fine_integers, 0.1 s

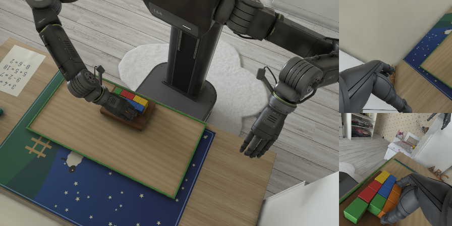R 435 -8 73, -23 -1 -97, -13 99 2, 74, tips 13 -3 104, 18 84 106, 4 83 105, -11 79 102, -23 80 90. L 404 405 309, 0 0 -100, -100 0 0, 81, tips 13 10 103, 18 -89 104, 3 -90 105, -11 -90 102, -24 -88 86. Base. Camera 787 324 1006, -41 -18 -90, -52 85 7
43520,-846,7266,1863,-29036,-121,7407,1253,-315,10432,1756,8423,10580,403,8282,10499,-1055,7940,10181,-2322,8010,8978,40406,40478,30893,22195,-22204,-12,8060,1264,1037,10329,1773,-8906,10425,335,-8956,10524,-1054,-9011,10210,-2364,-8789,8573,0,0,0

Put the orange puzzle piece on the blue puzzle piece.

43532,-886,7208,1871,-29035,-134,7117,1353,-315,10432,1756,8323,10580,403,8182,10499,-1053,7956,10180,-2322,7969,8969,40436,40484,30886,22206,-22213,-23,8060,1264,1037,10329,1773,-8906,10425,335,-8956,10524,-1054,-9011,10210,-2364,-8789,8573,-22,7,1
